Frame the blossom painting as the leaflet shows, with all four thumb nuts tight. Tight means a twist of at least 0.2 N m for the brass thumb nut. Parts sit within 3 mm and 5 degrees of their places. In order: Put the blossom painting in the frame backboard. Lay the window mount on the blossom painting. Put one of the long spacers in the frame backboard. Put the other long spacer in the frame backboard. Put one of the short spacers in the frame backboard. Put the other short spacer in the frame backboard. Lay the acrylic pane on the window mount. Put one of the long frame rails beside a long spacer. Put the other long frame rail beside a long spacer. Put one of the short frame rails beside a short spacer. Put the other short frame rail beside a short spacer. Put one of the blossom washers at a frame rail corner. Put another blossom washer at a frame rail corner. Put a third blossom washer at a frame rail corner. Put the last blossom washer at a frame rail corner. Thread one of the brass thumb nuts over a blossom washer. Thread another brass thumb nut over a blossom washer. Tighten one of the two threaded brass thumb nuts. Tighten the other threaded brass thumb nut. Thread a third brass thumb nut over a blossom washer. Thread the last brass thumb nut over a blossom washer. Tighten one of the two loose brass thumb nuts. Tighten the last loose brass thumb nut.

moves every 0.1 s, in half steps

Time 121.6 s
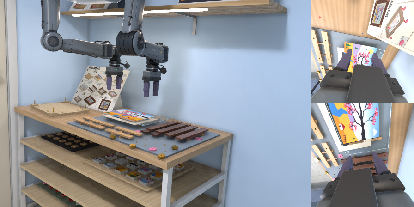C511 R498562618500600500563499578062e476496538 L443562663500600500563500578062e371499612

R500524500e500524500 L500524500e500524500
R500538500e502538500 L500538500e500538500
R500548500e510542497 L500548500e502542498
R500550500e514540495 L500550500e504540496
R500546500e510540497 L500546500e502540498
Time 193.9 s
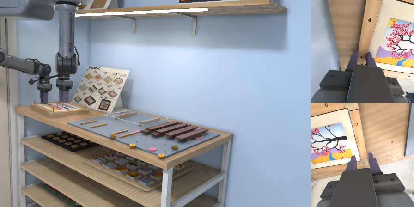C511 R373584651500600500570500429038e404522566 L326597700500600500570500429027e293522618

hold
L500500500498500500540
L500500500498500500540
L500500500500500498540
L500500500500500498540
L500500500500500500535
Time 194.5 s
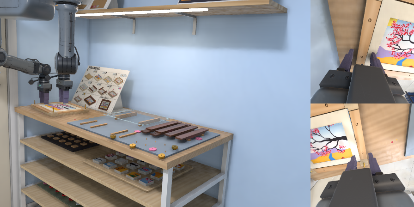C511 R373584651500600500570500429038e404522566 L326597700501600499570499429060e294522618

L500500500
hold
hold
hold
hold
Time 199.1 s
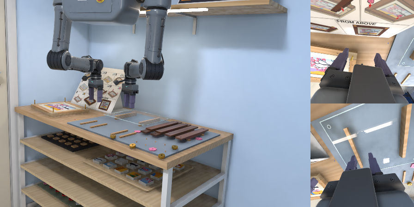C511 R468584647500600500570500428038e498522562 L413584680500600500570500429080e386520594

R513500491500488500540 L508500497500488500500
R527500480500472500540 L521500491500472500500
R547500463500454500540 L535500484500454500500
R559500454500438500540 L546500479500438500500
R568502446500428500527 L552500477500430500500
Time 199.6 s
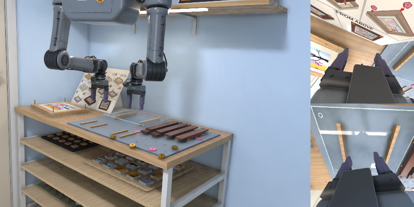C511 R479584638500600500592500462075e501522553 L421584676500600500592500462080e384520594

R572502445500424500500 L556500478500426500500
R574502445500424500500 L556500478500424500500
R574500445500424500500 L556500478500422500500
R574500443500424500500 L556500478498424500500
R574500445500424500500 L556500478498424500500
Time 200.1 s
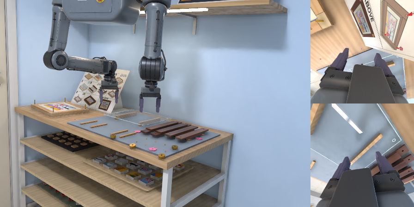C511 R500584623500600500594500534080e499520536 L436584670500600499594500534080e380521600

R570500447500426500500 L554500478500426500500
R563502450498432498500 L547498481500432500500
R551502461498444498500 L537500484500444500500
R540502473500456500500 L527502490500456500500
R523510484500476500500 L516508493500476500500
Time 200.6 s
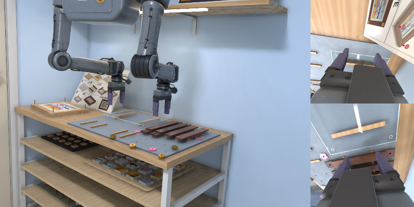C511 R514585612500600500564500577080e492518530 L447584666500600500563500577080e383522606

R511516493 L510514495
R506510496 L506512496
R502502498500500500500
L498500500500500500500
hold
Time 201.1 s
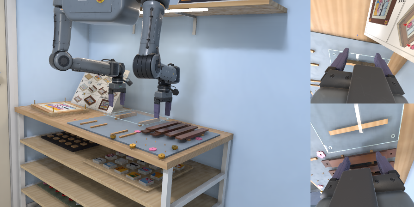C511 R515586611500600500563500578080e495517529 L448586665500600500563500578080e384522606

hold
hold
R496518504 L502518498
R494536506 L504536496
R498538502 L508538497502500500500
R498530500 L504532498
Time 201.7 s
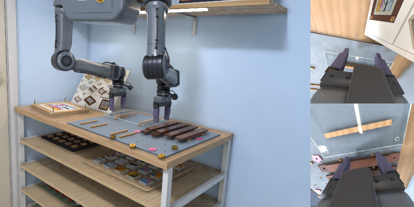C511 R514593612500600500563500578080e503517529 L449593664500600500563500578080e388522603

R494520504 L502520498500500500500
R492512505502500502500 L506510494498500498500
R491504509 L510504495498500496500
R489500507502500504500 L509502493
R489500509 L511500491498500498500
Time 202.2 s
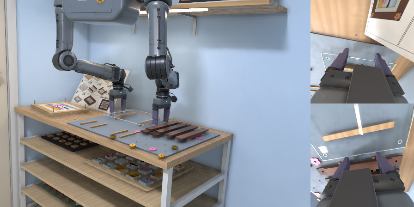C511 R513595612499600500563500578080e506517529 L450595664501600500563500578080e390521601

hold
hold
R487486509 L511486491
R487468507 L509470491
R484454503 L505454486
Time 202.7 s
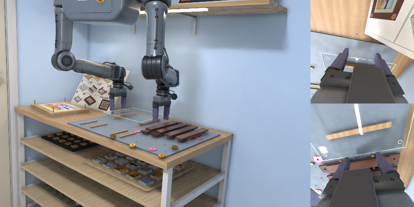C511 R513591612499600500563500578080e502518529 L449591664501600500563500578080e388522603

R480450493 L502448476
R472462472 L493460455
R461478453 L484478437
R461490449 L483492431
R465496460 L486496441
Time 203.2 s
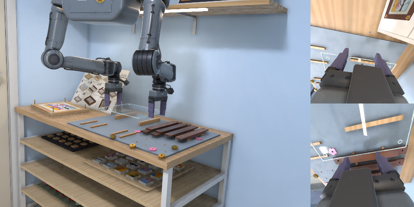C511 R507584601499600500563501578080e494514520 L444584652501600500563500578080e375520602

R472498476 L495496458
R479498487 L500496470
R482500497504500504500 L505498480
L507498486
hold
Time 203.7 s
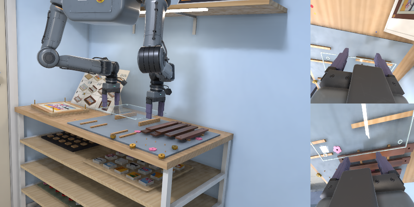C511 R505584597499600500563500578080e499510513 L442584648501600500563500578080e371519599

L511496491
B500501500
B497506500
B493515500
R483498509 B488525500
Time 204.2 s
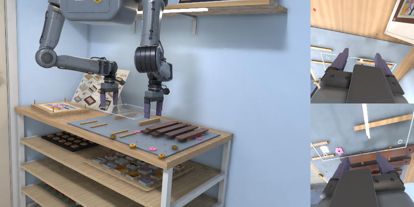C511 R501584597500600500563500578080e496510514 L437584648501600500563500578080e368519600

B484535500
B481544500
B478551500
B475555500
B474558500
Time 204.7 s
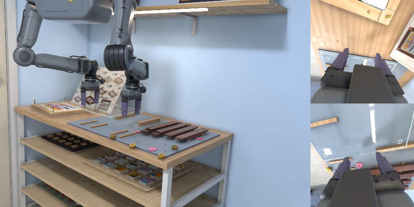C511 R471584599499600500563501578080e468510515 L408584650501600500563500578080e341519601

B474559501
B474557501
B476553500
B478548500
B481542500
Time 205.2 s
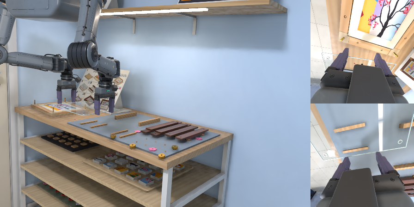C511 R439584600499600500563501578080e435510517 L375584651501600500563500578080e307519602

B485534500
B490524500
B494514500
hold
hold
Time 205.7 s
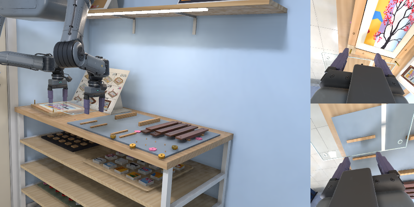C511 R429584601499600500563501578080e422510517 L365584652501600500563500578080e294519603

hold
hold
hold
hold
hold
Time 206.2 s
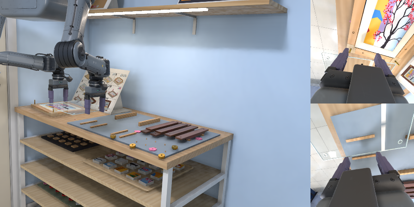C511 R429584601499600500563501578080e423510517 L365584652501600500563500578080e295519603

R479498521 L502498506
R465498538504502504500 L488498523
R450498557504504504500 L477496545496502498500
R439498568 L468496558496504498500
R435496576504504504500 L462498566498504496500
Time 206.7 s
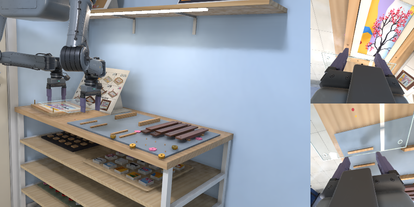C511 R420584612499600500565501576080e425514525 L358584665501600500565500576080e298519601

R433496578504504504500 L459500567
R433496578504504504500 L461500568496504498500
R431496580506504504500 L461498570496504498500
R431496580506504504500 L459498569498504498500
R433496578504504504500 L461500568498504498500
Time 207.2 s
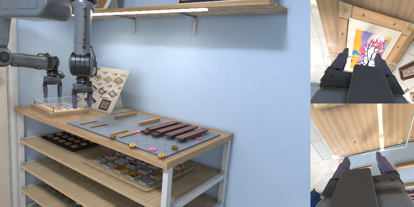C511 R406585628500600500568500574080e427520544 L345584684501600500568500574081e308521604

R433494580504504504500 L461500568496504498500
R433494580504504504500 L461500570496504498500
R433494580506504504500 L461500568496504498500
R433494576506504504500 L462502566498504498500
R441500568504504504500 L470506554
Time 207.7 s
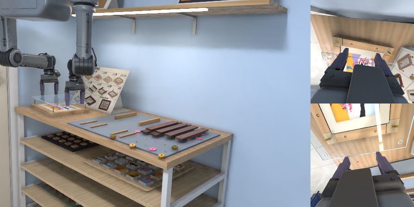C511 R389585648500600500571500571080e423522565 L331584706500600500571500571080e315522617

R452506555504504504500 L479512541496502496500
R468512536 L491520519496502496500
R481514521 L502524500
R487508511 L509518491
hold
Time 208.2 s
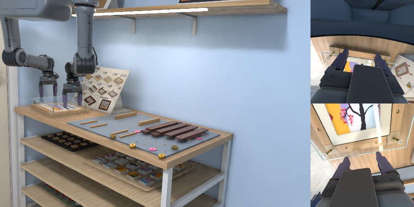C511 R385589653501600500571500570080e422521574 L328588712501600500571500570080e318522624

hold
hold
hold
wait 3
R489496511 L509508491
R487500509 L509512491494500496500
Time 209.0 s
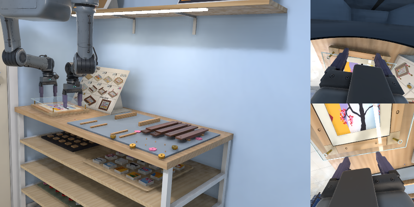C511 R385590653500600500571500570080e422521574 L328589712501600500571500570080e318522624

R487504509 L511514491
R489508509 L511516491
R489518509 L511524491496500498500
R489526509 L511532491
R489524509 L511532491
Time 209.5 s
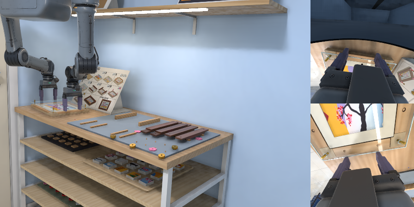C511 R385596653500600500571500570080e423521575 L328595712501600499571500570080e320521625

R489518509 L509526491
R487508511 L509516491
hold
hold
R494498504 L504504494
R498496498 L500500498
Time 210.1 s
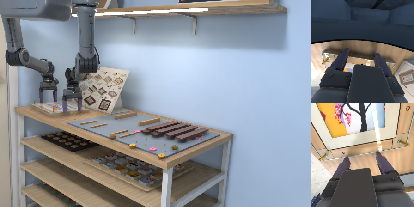C511 R385597653500600500571500570080e424521576 L328597712501600499572500570080e321521625

R502480496 L502486494
R502462496 L511468489
R502452498 L524456478
R502450500 L530452464
R500460498 L525456454
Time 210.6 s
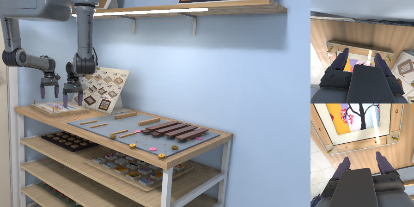C511 R386588653498600502572500570080e422521571 L333588707502600498571500570080e318522620

R500474498498500500500 L516468447502500502500
R500488500 L508484446
R500496500 L503496450502500502500
L503500462
L502500474
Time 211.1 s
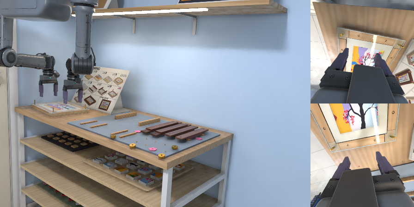C511 R386584652498600501572501570080e421521570 L335584694500600500571500570080e311522608

L501500488500500500500
hold
hold
B500499500
B501494497
B502486491
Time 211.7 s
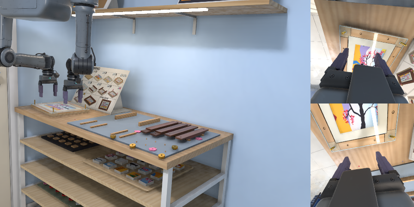C511 R386584652498600501572501570080e421521570 L336584692500600500572500570080e312522607

B503476484
B503465478
B504456472
B505449467
B505444464
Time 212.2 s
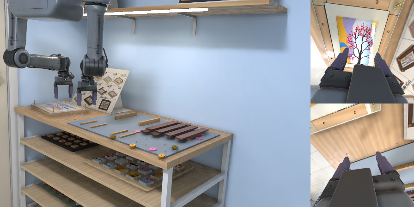C511 R412584642499600501578501563080e439521557 L365584686500600500578500563080e333522604

B505439461
B505436459
B505434457
B505434457
B506435458
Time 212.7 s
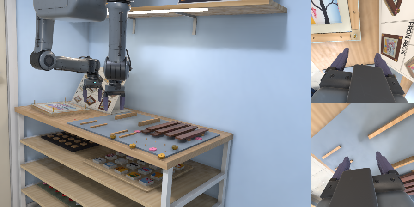C511 R454584619499600501587501550080e467521531 L415584670500600500587500550080e370522594

B506438461
B505444464
B504450468
B504457472
L498500502 B503465477
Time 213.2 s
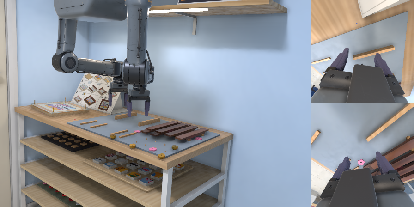C511 R486584594499600501593501538080e487521505 L454584650500600500593500538080e399522581

B503475484
B502485491
hold
hold
R498500502500502500466 B500500500
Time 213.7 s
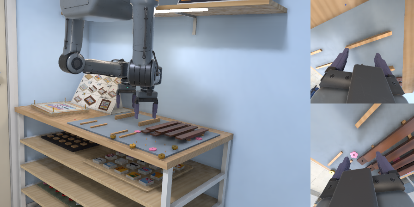C511 R493584588499600501594501535080e492521499 L463584645500600500594500535080e406522577

R508502497500512500500
R523504489500524500500
R533508486498540500500
R541510485498554500500
R549510481498564500500
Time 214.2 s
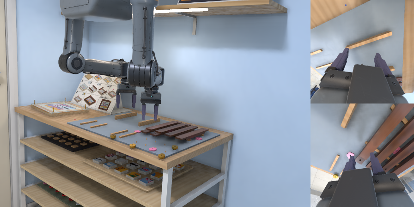C511 R500585585499600501600501506046e492522496 L463584645500600500594500535080e407522577

R555510480498568500500
R551512481500564500500
R547510483500560498500
R539508485498550498500
R531506488498538500500
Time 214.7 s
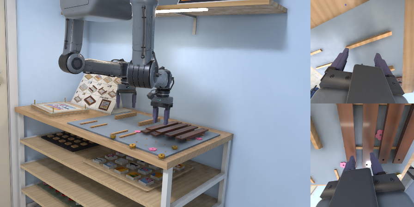C511 R513588580500600500586500450046e493522493 L464584645500600500594500535080e407522577

R521504491500528500500
R512504495500518500500
R506502496
hold
hold
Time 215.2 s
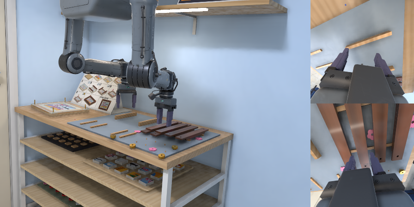C511 R517589579499600500578500437046e492522493 L464584645500600500594500535080e407522577

hold
R502514498500500498500
R504528498
R502532498
R500528500
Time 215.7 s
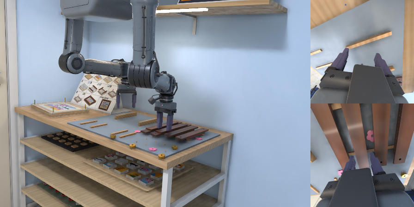C511 R517594579500600500578500437046e493522493 L464584645500600500594500535080e407522577

R500522502
R500516500
R500508500
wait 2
R500500500500500500460
R500500500500500500460
R500500500500500500460
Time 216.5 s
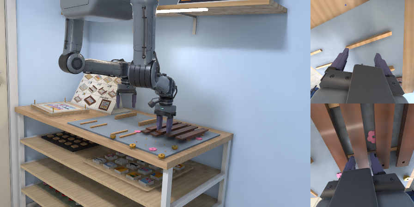C511 R517597579500600500578500437046e494522494 L464584645500600500594500535080e407522577

hold
hold
R500500500500500500463
hold
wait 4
R500482500 L511500485500508500466
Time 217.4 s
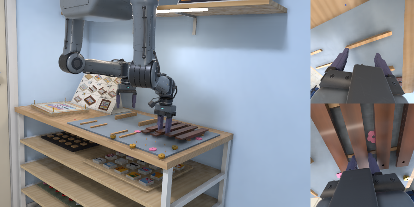C511 R517597579500600500578500437035e494522494 L464584645500600500594500535080e407522577

R502462500 L524500466500518500500
R507442492 L542500445500528500500
R513434483 L555500428500538500500
R533452458 L562500416500544500500
R552478435 L564500412500546500500
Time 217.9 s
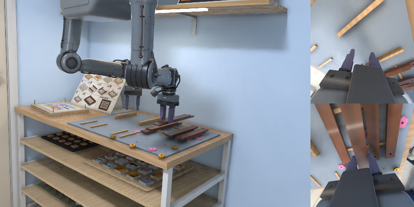C511 R521584574500600500578500438035e491522489 L475584629500600500600500506046e403521578

R559494424 L568500410500546500500
R559498428 L568500412500546500500
R550500441 L566500412498546500500
R539500453 L566500412498546500500
R528500466 L564500414498546498500
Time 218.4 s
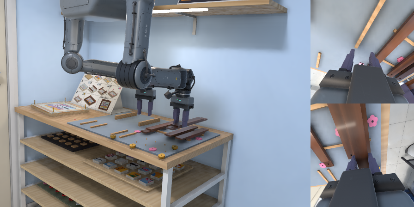C511 R535583556500600500578500438035e486522481 L494584604499600500593501462046e407522583

R518500477 L559502420498542498500
R509498491 L548508435500534500500
L537514454500526500500
L520518475498514500500
L507522488
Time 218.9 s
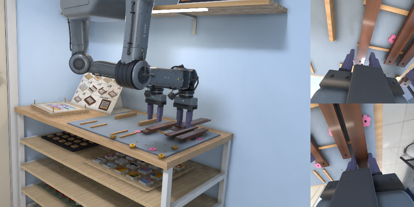C511 R538583553500600500578500437035e485522480 L505587588499600500578501438046e416522583

hold
R500500500 L500504500500500498500
hold
hold
L500514502
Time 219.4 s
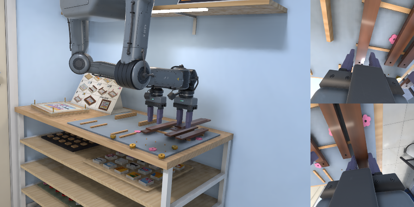C511 R538583553500600500578500437035e485522480 L505589588500600500578500437046e416522583

L500528502
L500530500500502500500
L500528500
L500522500
L500514500
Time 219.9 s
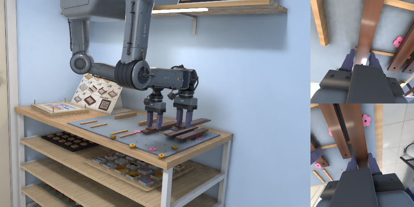C511 R538583553500600500578500437035e485522480 L505596588500600500577500437046e418522581

L500508500
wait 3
L500500500500500500460
L500500500500500500460
L500500500500500500460
hold
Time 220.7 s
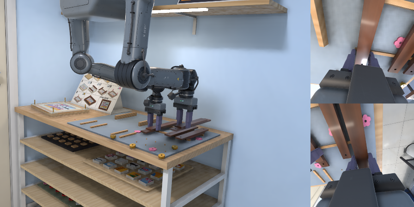C511 R538583553500600500578500437035e485522480 L505597588500600500577500437036e418522581

L500500500500500500460
hold
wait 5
R487500489 L500482500
R470500476 L500460500
R449500458 L493440491
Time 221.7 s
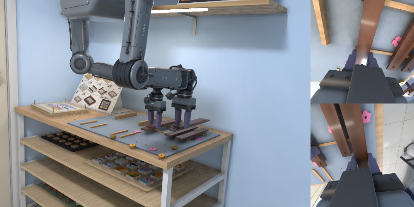C511 R534583551500600500578500438035e483521477 L505593588500600500578500437036e417522582

R433500445 L479432483
R426502439 L454454463
R426502441 L432482443
R437500450 L420496435
R451500461 L422500439
